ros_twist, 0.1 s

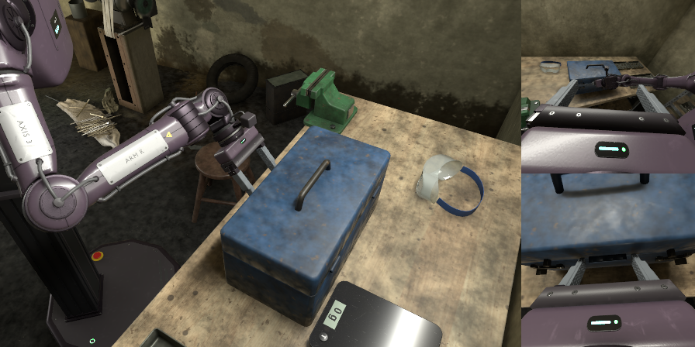R 522 -309 137, 47 -48 -74, -71 -70 0, 84. L 402 30 501, 28 -89 -35, -92 -35 16, 110. Camera 362 -947 786, 17 71 -69, 97 -24 -1

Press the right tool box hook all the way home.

right_twist: {linear: {x: -0.049, y: 0.041, z: 0.015}, angular: {x: 0.04, y: -0.01, z: 0.00}}
right_gripper: {position: 0.088}
left_twist: {linear: {x: 0.000, y: 0.000, z: 0.000}, angular: {x: 0.00, y: 0.00, z: 0.00}}
left_gripper: {position: 0.110}
